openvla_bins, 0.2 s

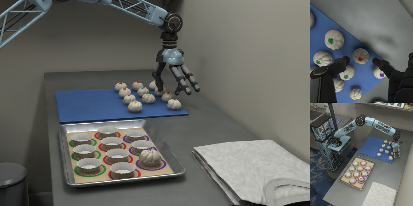R 60 -62 1716, -1 96 29, 77 19 -61, 63, tips 0 -44 176, 30 124 157, 0 42 178, -30 123 158. Base. Camera 523, 3 -95 -30

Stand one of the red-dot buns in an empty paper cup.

128 138 131 128 128 128 101 128 129 128 128 126 129 128 126 128 128 127 129 128 128 128
